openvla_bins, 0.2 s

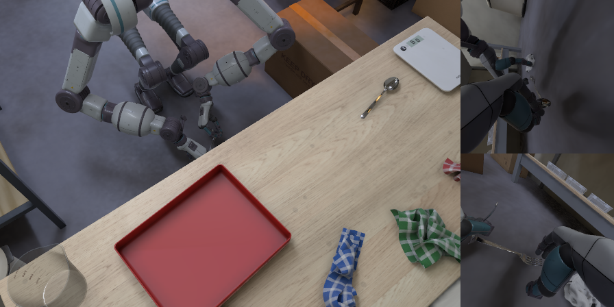R -152 35 1945, 1 50 87, 87 43 -25, 71, tips 21 12 153, 30 103 154, 6 104 154. L -61 -103 2021, 65 63 43, 48 -77 42, 0, tips 16 -49 151, 31 -57 153, 6 -64 155. Base. Camera 1790, 0 -50 -87

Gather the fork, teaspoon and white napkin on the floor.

128 128 128 128 128 128 139 128 129 128 128 128 128 128 127 128 123 117 119 128 128 128 0 128 128 128 128 128 128 128 128 128 128 128 128
